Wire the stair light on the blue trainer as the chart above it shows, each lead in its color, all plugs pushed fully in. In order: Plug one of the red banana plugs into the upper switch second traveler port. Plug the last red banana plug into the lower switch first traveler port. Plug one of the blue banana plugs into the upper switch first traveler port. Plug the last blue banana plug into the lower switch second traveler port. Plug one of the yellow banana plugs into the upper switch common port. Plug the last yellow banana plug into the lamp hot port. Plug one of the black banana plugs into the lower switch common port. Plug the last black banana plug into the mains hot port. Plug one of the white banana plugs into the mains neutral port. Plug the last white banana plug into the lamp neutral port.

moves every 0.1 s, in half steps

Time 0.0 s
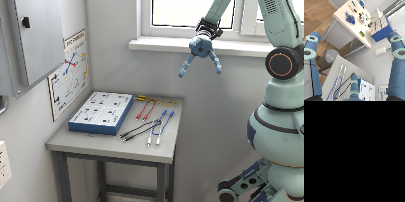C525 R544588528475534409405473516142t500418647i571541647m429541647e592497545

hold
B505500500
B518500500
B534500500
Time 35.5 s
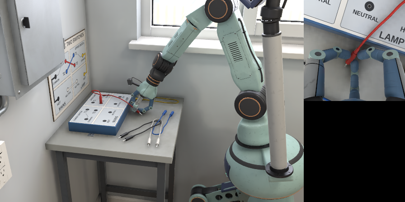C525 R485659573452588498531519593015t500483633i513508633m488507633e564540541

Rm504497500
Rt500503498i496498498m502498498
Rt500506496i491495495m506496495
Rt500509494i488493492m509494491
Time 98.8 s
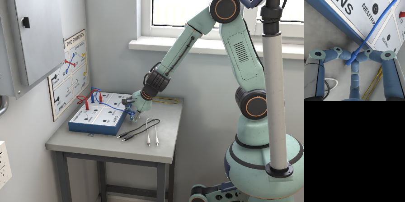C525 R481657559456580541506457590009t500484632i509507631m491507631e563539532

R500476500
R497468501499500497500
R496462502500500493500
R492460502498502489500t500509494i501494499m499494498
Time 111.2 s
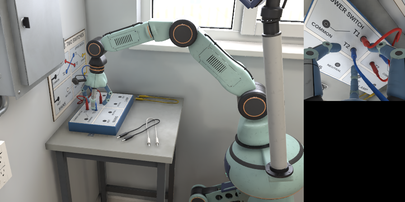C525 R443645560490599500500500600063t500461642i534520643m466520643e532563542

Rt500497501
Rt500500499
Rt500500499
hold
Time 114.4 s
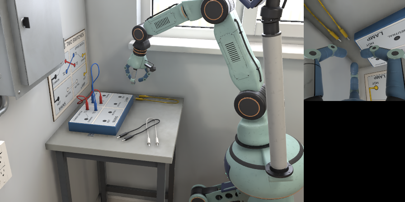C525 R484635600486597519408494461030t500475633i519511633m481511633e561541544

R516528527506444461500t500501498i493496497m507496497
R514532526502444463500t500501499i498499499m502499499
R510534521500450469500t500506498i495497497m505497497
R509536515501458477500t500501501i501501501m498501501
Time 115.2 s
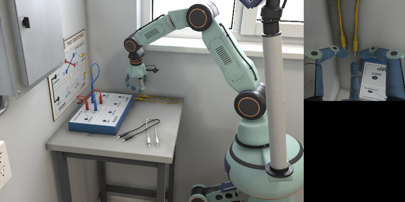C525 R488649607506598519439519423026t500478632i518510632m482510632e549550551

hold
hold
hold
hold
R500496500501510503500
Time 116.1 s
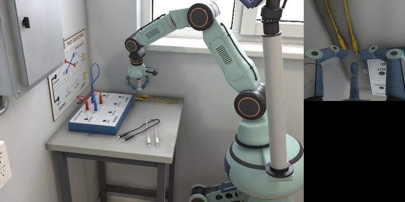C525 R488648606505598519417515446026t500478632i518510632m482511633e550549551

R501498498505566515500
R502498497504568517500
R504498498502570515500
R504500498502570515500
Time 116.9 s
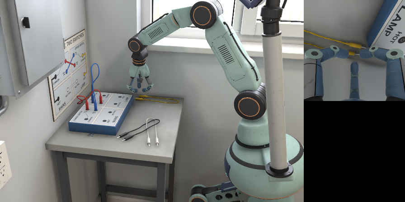C525 R490648605501598520411492546026t500478632i518510632m482511633e553547550

R503502499502568515500
R503502499501570517500
R504500498499570516500
R504502498499568516500
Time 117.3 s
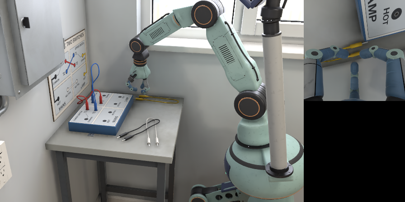C525 R490648605500598520443483580026t500478632i518510632m482511633e553547549

R504502498498568518500
R504502498498570518500
R503502499499568516500
R503502499499558513500
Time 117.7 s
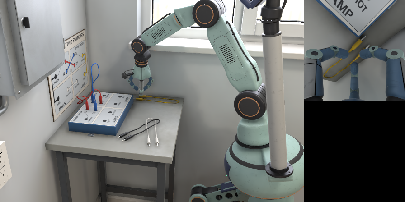C525 R491649605497598521493479598026t500478632i518510632m482511633e555546548

R503502499499550513500
R501502498499540509500
R501502498498526506500
R500504500500516504500
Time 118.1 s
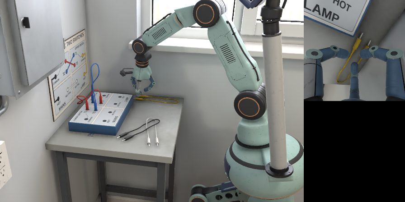C525 R491650605496598521526481595026t500478632i518510632m482511633e555546548

R502504501501508503500
hold
hold
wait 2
R498510503
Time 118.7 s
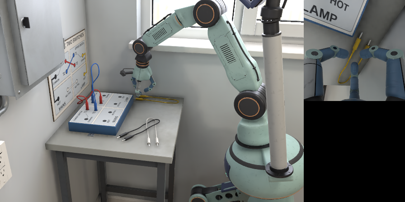C525 R491650605496598521528481594026t500478632i518510632m482511633e555546548

R496520510501500503500
R496526514
R496528514501498506500
R496530514
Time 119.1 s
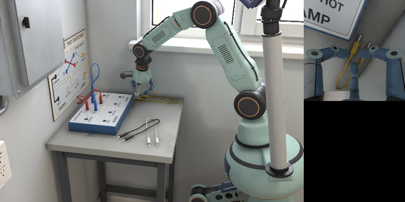C525 R490655607494598521528481594026t500478632i518510632m482511633e553547550

R498530515502498504500
R498528511
R498524506
R499516502
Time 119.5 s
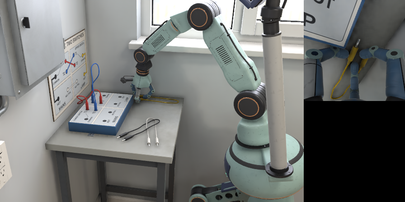C525 R490661610492597522527481594026t500478632i518510632m482511633e550550553

R500512500t500505500i496498500m504497500
R501508498499500502500
R500508500m504497500
Rt500502502i496498501m505497500
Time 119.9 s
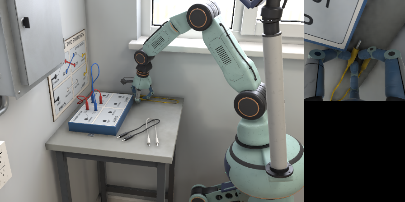C525 R489663609491597522527482594018t500484631i515508632m485509633e550550553

Rt500497502i496498501m500500499
Ri496498500
Rm499500499
R500506500t500501500i497498497m506496497
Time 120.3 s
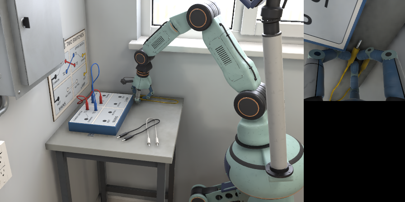C525 R489663610491597522527482594016t500484631i512507633m485509632e550550553

Rt500505499i493496495m510494495
Rt500507498i491494493m512493493
Rm509494494
Ri494494495m508493495
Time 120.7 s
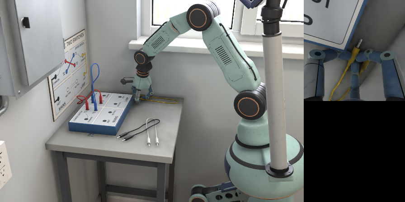C525 R489663609491597521527482594009t500485631i508507631m490508631e550550553

Rt500506497i496493495m507493495
R500504500t500507497
R500498500
R500490500
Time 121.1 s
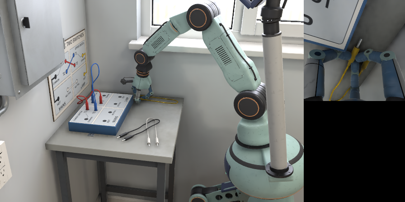C525 R489663609491597521527482594009t500484631i508506631m490507631e550550553

R500482500t500508495i496492495m506492494
R501474498t500506496i500494498m502494497
R501460491503496499500
R502448482504490500500
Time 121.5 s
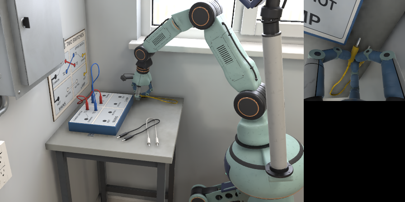C525 R490657609491597522526481595009t500484632i508506631m490507631e553548551

R507438471506482502500t500507495i500494498
R510432461509474501500
R516432456510468499500
R518432452510466499500t500508496i501494499m502494498
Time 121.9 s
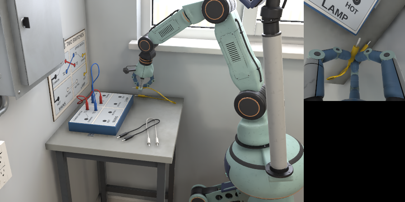C525 R492642601486595526508475596009t500484631i508506631m490507631e564540542

R521434452512468500500t500509495i500493498m503493497
R521434452512470500500t500510494i499493497m504492496
R522432450513470499500t500509494i500493497m503493496
R522434447513470499500i499493497m504492496
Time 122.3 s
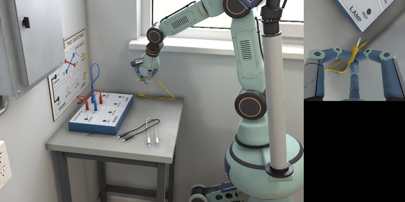C525 R496627590478593531485465593009t500484631i508505631m490507631e579534532

R523434448514472497500i498492496m505491494
R522434450514472497500
R522434450514470497500m505492495
R522434450514472497500
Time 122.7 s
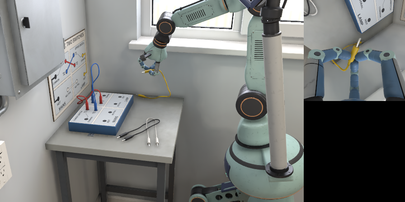C525 R501613579472589536465456582009t500484631i508505631m490506631e596532526

R522432450514472497500
R521432452515472495500
R521430456517472496500
R519428460517472496500i499492497m504491495
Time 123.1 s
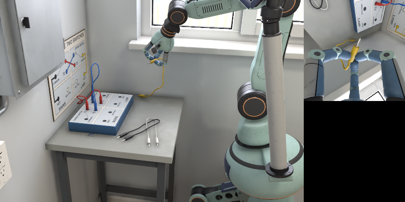C525 R506597568466585540447447567009t500484631i508505631m490506631e611532525

R514434471512480496500
R507442481507488497500
R502456489504494498500
R500468496t500507495i501495498m502494497
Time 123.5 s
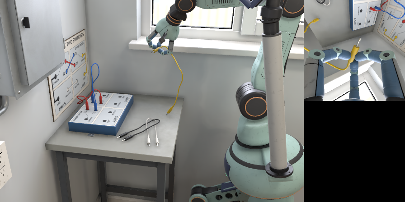C525 R508584563463583542439444557009t500484631i508505631m489506631e617533528

R500482500
hold
Rt500508495i501495499
hold
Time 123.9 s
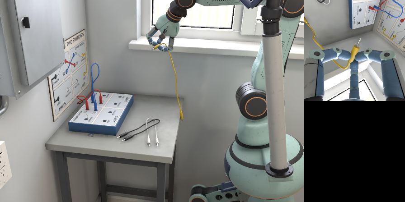C525 R508582563464583542439445557010t500483631i508505631m489506632e617533528

hold
hold
hold
hold
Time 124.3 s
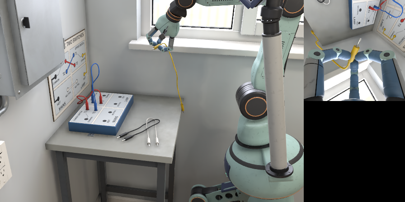C525 R508582563464583542439445557010t500484631i508505631m489506632e617533528

hold
hold
hold
hold
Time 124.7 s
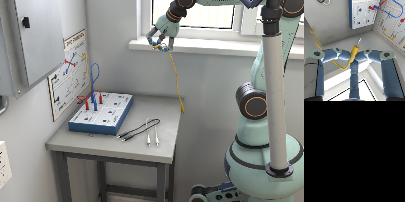C525 R508582563464583542439445557010t500484631i508505631m489506632e617533528

hold
hold
hold
hold
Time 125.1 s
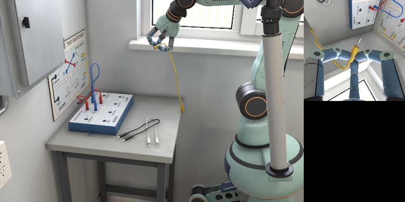C525 R508582563464583542439445557010t500484631i508505631m489506632e617533528

hold
hold
hold
hold
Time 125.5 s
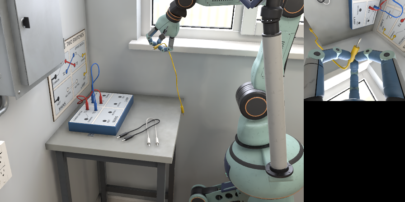C525 R508582563464583542439445557010t500484631i508505631m489506632e617533528

hold
hold
hold
hold
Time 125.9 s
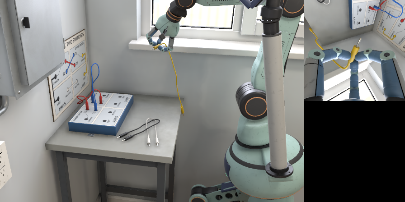C525 R508582563464583542439445557010t500484631i508505631m489506632e617533528

hold
hold
hold
hold
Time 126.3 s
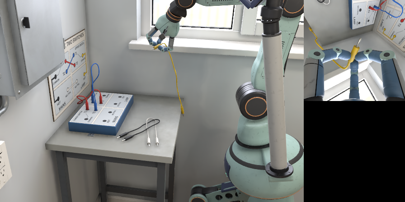C525 R508582563464583542439445557010t500484631i508505631m489506632e617533528

hold
hold
hold
hold
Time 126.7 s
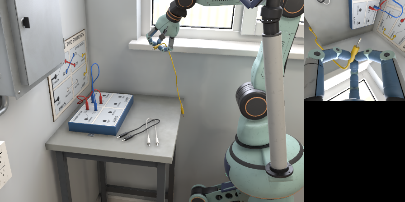C525 R508582563464583542439445557010t500484631i508505631m489506632e617533528

R489498498
R477494499
R465492499
R458492499
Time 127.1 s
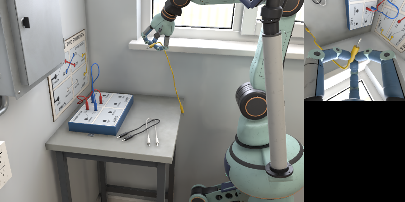C525 R502581563464583542439445557010t500484631i508505631m489506632e613532529

R448494500
R441496503
R432502507502498501500
R423510510503496499500
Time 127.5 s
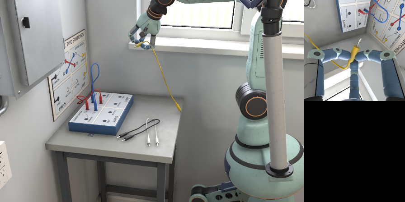C525 R488580564464583542439445556010t500484631i508505631m489506632e600532530

R420520513507490497500t500509495
R423530517515484495500t500510494i500494498m504493496
R431538520519478493500t500510493i499493497m505492495
R435544520521474492500i498492496m505492494
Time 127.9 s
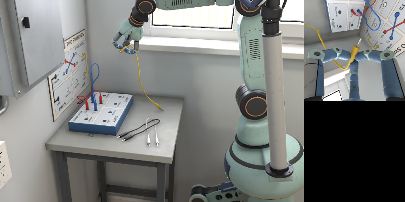C525 R474586568463581545431443545009t500484631i508505631m489506632e583533531

R440548524521472492500
R449550524523472491500i499492497
R457550527524472492500
R463548529523472491500
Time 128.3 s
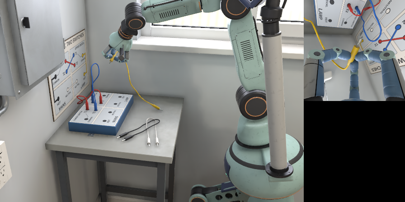C525 R462597574459576551420444520009t500484631i508505631m490506631e572536532

R467548533523472491500
R468548536523472491500
R473548539523472491500m504491495
R477550544523472491500
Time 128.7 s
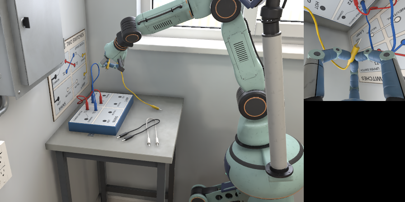C525 R454609583453570554414451489009t500484631i508505631m489506631e565539534

R478550550523472491500
R478552553523472491500
R480556554523472491500t500509496i491495493m510495493
R482558555521474492500
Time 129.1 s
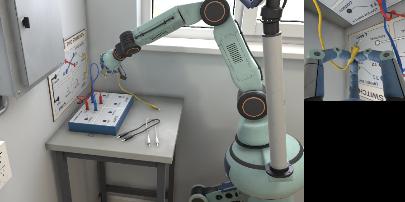C525 R449619593448566555414460467009t500484631i508505631m489506631e558542538

R482564550519476493500
R482568543516480494500
R485562531512486496500
R487554520507492497500
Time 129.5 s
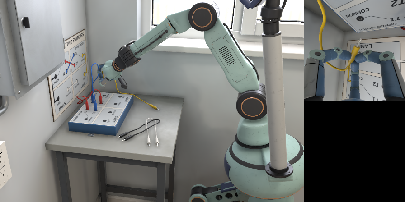C525 R445634603443562554419470450008t500484631i505507631m491507631e549548543

R491542511t500507497i496494495m507494495
R491532506t500506497i497495496m505495496
R495520504
R498512503
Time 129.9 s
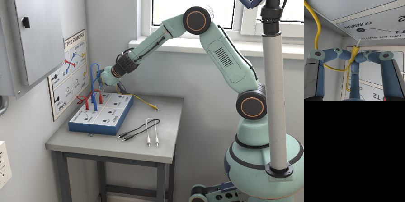C525 R443641605443562554419470449008t500484632i506507631m491507631e545551545

hold
hold
hold
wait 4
R499504502501500503500
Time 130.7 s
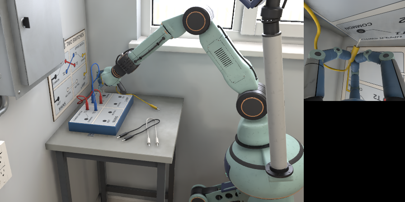C525 R443641605443561554419470449008t500484632i506507631m491507631e544552545

R498508503
R499510502501502503500
R501508498
R503510499
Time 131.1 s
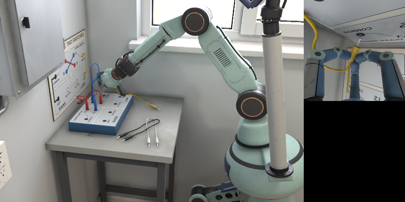C525 R443643605442560555420469450008t500484632i506507631m491507631e543553545

R503512499
R500512500
R501508498
R504502493500496493500
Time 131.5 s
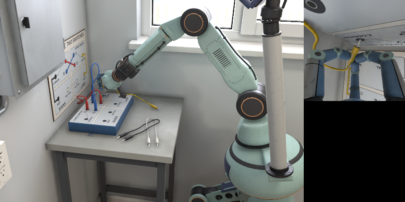C525 R443645605442561555419469449008t500484632i505507631m491507631e543553545

R504498486499492487500
R505498482498490485500t500507496m507494495
R508498477497490482500t500508495i496493494m508493494
R508500477497490482500t500510494i495493494m509493494
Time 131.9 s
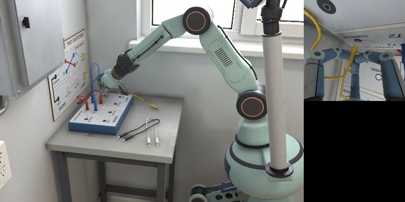C525 R445644602446567551420477445008t500483633i505507630m492507630e544552544

R505498482499490483500m506493495
R502504489499490483500t500511493i496494496
R499508494497490486500i495494495m505494496
R497508498498492489500
